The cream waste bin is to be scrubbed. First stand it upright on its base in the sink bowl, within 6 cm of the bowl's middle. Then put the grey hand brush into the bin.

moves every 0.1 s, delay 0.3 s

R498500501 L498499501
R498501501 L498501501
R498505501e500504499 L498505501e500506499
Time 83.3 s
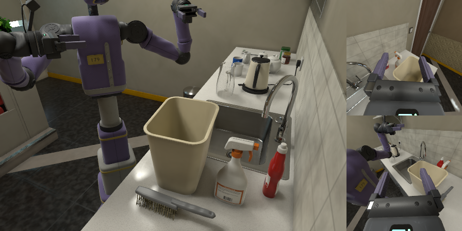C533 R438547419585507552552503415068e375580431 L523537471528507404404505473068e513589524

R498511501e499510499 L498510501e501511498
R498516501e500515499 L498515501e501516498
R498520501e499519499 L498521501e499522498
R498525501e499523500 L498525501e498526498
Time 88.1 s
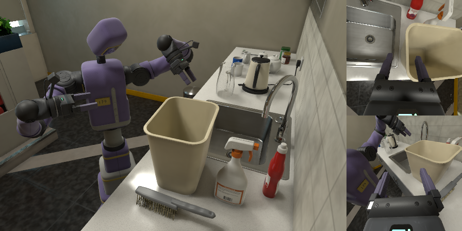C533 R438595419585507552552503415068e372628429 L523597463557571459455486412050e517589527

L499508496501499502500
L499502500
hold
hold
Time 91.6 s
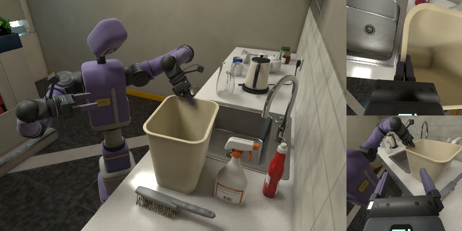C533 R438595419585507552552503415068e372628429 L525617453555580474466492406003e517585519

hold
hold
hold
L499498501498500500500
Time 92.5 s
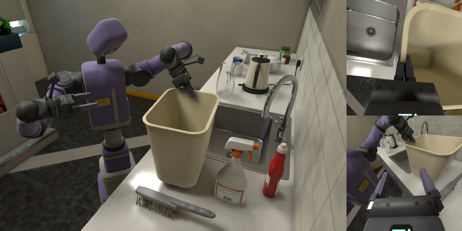C533 R438595419585507552552503415068e372628429 L525609453555579473466492406003e515580520

L508497519
L515497530498499500500
L520497538498498500500
L522498541499497500500e504531529
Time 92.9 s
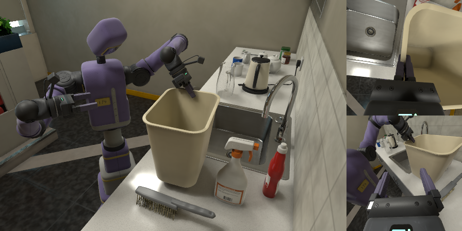C533 R438595419585507552552503415068e372628429 L525609454555579472466491407003e510573523

L524498543499496500500e493519530
L526497545499495500500e484509533
L527498546499495500500
L528499546499494500500
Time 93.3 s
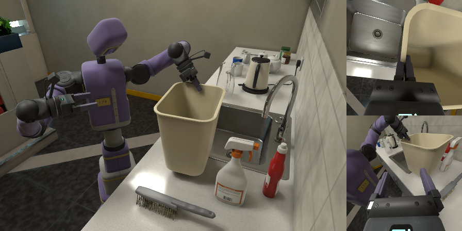C533 R438595419585507552552503415068e372628429 L532608467555579473467491406003e513586536

L528499546499493500500
L528500545499494500500
L528501545499495499500
L527503546499495499500
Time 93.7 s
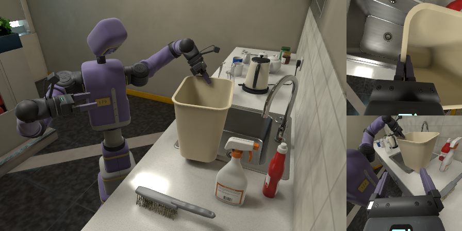C533 R438595419585507552552503415068e372628429 L546608489557579476473491404003e504589551

L526506546499495500500
L524510545499494500500
L521517543499491499500
L515525538499488499500
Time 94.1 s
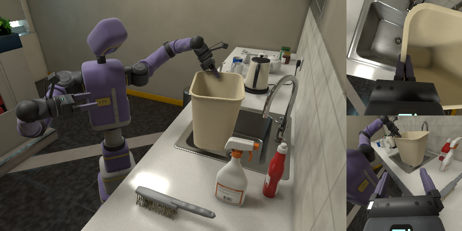C533 R438595419585507552552503415068e372628429 L558609506558579480479491403003e497592558

L505534528499485500500
L500540518499484501500e499509503
L501544509499486502500e507511498
L506546505499490502500e512508494
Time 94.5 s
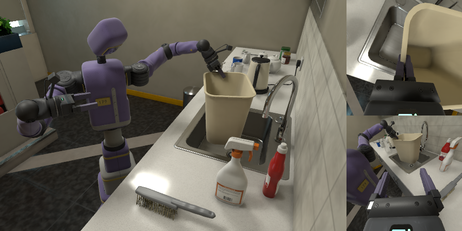C533 R438595419585507552552503415068e372628429 L570619527561578488493490401003e494595561

L510546503499495502500e515507491
L511540503498498502500
L507531502
L503523501
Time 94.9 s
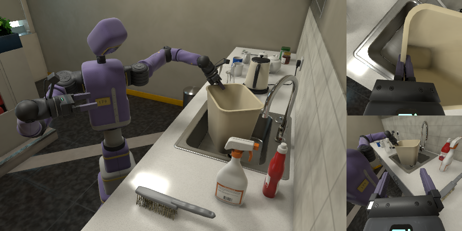C533 R438595419585507552552503415068e372628429 L572639532563578503516491402003e495599561

L500517500
L499513500
L499512500
L499510500
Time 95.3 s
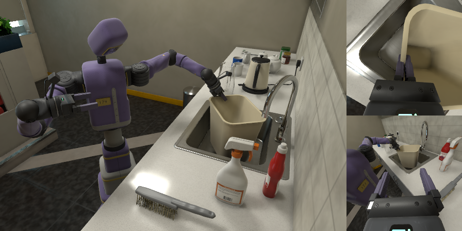C533 R438595419585507552552503415068e372628429 L576653533561579504518491402003e500602558

L498504500
hold
hold
L498500501500500500540
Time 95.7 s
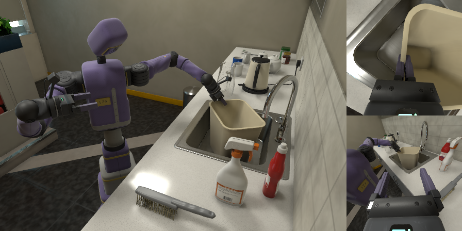C533 R438595419585507552552503415068e372628429 L577660533561579504518491402003e501604557

L498500501500500500540
L499500501499500500540
L499500500499500500531
hold
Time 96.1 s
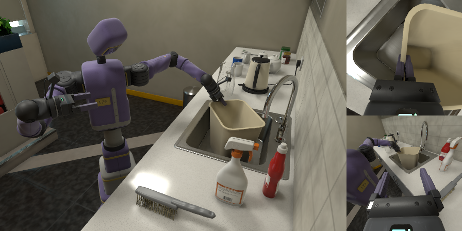C533 R438595419585507552552503415068e372628429 L577661533562578504517491402003e501604557

hold
L496496501
L491487501
L487480500
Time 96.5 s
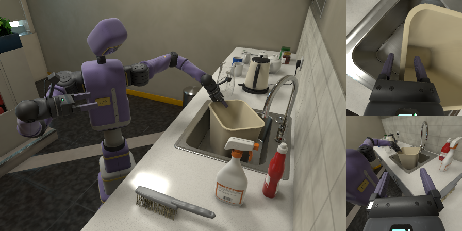C533 R438595419585507552552503415068e372628429 L577661533562579503517490402045e501604557

L484477499
L483476499500500500523
L482475499e488494507
L480474499
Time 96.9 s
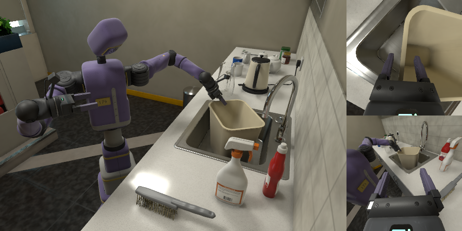C533 R438595419585507552552503415068e372628429 L574657533562579503517490402045e498602560

L477470497
L474467496
L474468496
L478473497e487492504
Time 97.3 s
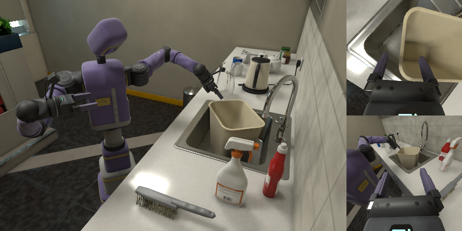C533 R438595419585507552552503415068e372628429 L567647532562578503517490402068e492599563

L484479498e494502503
L489486499e498506502
Le500504501
L498498501
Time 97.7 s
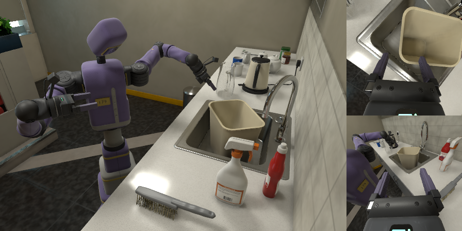C533 R438595419585507552552503415068e372628429 L556633530562578504517491402068e484594566

hold
hold
R503508497499504502500
R508517492499508505500
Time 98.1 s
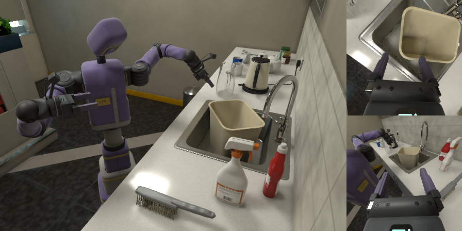C533 R438595419585507552552503415068e373628429 L553629530562579503517490402068e483595567

R512524488499511508500
R515528485498513509500
R516530484498514510500
R516531484498515510500
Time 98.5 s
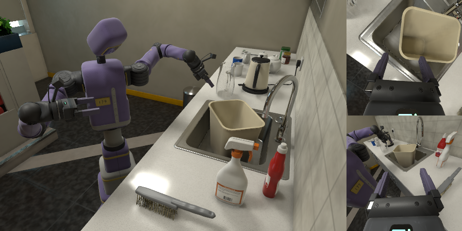C533 R440598417587511547547504412068e372629429 L553629530562579503517490402068e483595567

R516531484498515510500
R516532484498515510500
R516532484498515510500
R516532484498515510500
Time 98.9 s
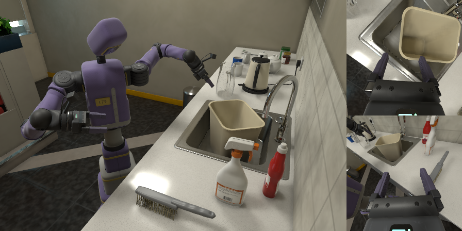C533 R449614409593527525524507403068e371631430 L553629530562579503517490402068e483595567

R515532484498515510500
R514531484498515511500
R514529484499515511500
R513528485499514511500
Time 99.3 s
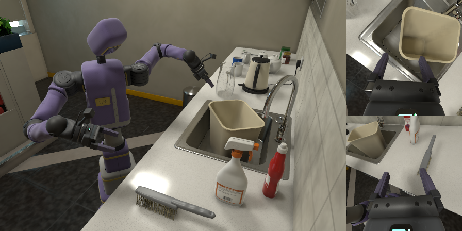C533 R457628402591542504502507400068e373632430 L553629530562579503517490402068e483595567

R512527486499514511500
R512527487500514511500
R512527487501513511500
R512527488501511510500
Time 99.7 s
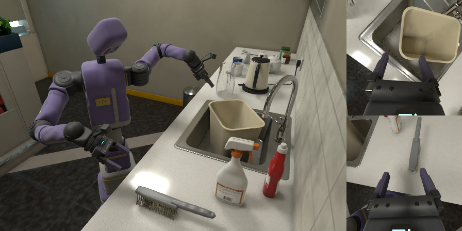C533 R464642395581556485479504402068e378633429 L553629530562579503517490402068e483595567

R511523491501508507500
R508517495500505503500
R503509498
hold
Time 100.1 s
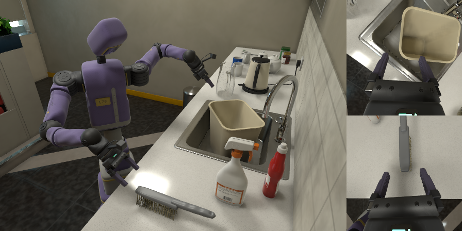C533 R470654389568568473463501407068e388633429 L553629530562579503517490402068e483595567

R499499501500500500500
hold
R500500501
R504509500
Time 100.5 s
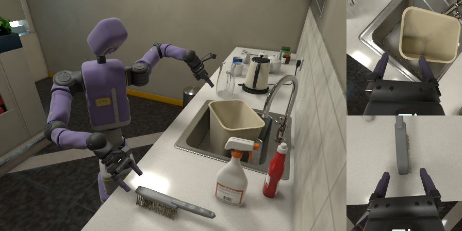C533 R471658388566569471460500408068e392633429 L553629530562579503517490402068e483595567

R509519498
R512523497500501500500
R512524497
R510521498
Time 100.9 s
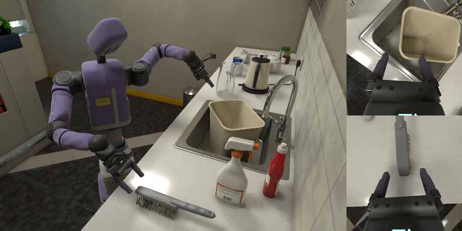C533 R473659388566569471460500408068e393634430 L553629530562579503517490402068e483595567

R507517499
R503509500
hold
R498499501
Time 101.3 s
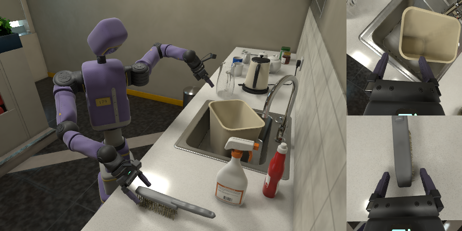C533 R479671386566569471459500409068e401636432 L553629530562579503517490402068e483595567

R498499501500500500460
R498499501500500500460
R499499501500500500460
hold
R498499502500500500460
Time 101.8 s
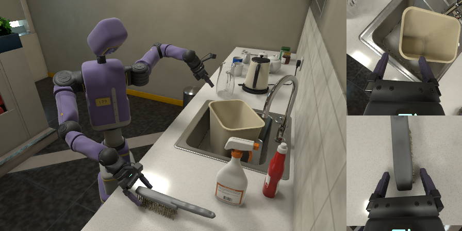C533 R480672386566570471459500409068e403636433 L553629530562579503517490402068e482595567

R498499501500500500462
R498499501
hold
hold
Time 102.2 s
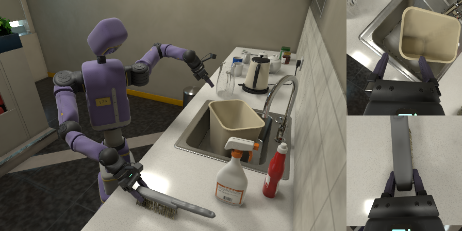C533 R480673386566570471459500409036e403636433 L553629530562579503517490402068e483595567

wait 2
R497498502
hold
R498498502
hold
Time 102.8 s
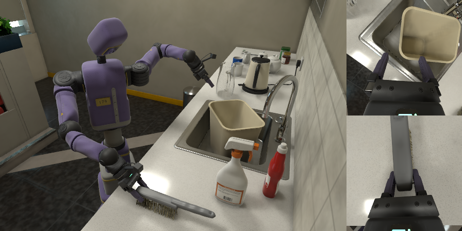C533 R480673386566570471459500409036e403636433 L553629530562579503517490402068e483595567

hold
R497489503
R496479504
R495474504
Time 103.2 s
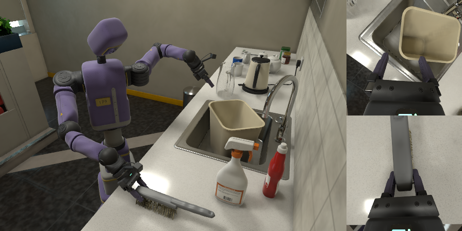C533 R479672386565570471459500409036e403636433 L553629530562579503517490402068e482595567

R495473504499500499500
R496477504
R497483503
R498490502
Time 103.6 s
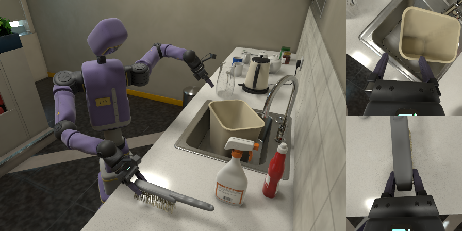C533 R478666387565570471459500409036e400634431 L553629530562579503517490402068e482595567

hold
hold
R497491501497498498500 L494496495496502501500e503510501
R494483502495495497500 L489494488491504502500e502520503
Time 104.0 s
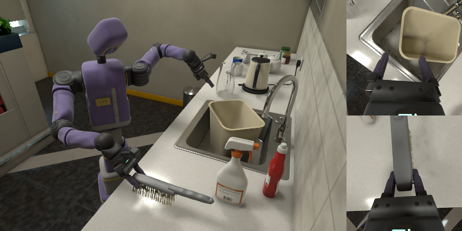C533 R478658388565570471459500409036e398632430 L553629530562579503517490402068e482595567

R491484503492492497500 L486492483487505502500e503524502
R490489503490490497500 L484490479484506503500e506528500
R491492502489490497500 L484489476483508505500e511529497
R491494501488490496500 L484490475484508506500e515526494
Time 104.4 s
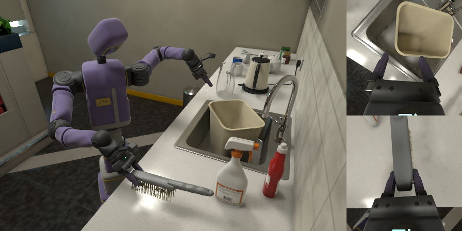C533 R476654388568567471464496407036e396632429 L550627526560580494514482403068e482600568

R492495500488490496500 L484491474485508507500e514518493
R492496498489490497500 L483491472485508508500e513510493
R492496497489490497500 L483492470485508509500
R493497496488490496500 L482494469486508510500
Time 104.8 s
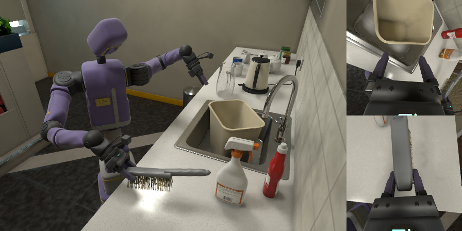C533 R473651389576558471479480404036e388633429 L543623515552579468506459409068e485612567

R495498496488490496500 L482496467487508511500
R496498496489489497500 L481498464487508512500
R496498497489490497500 L480501461487508513500
R496499499489490496500 L479503459488508513500
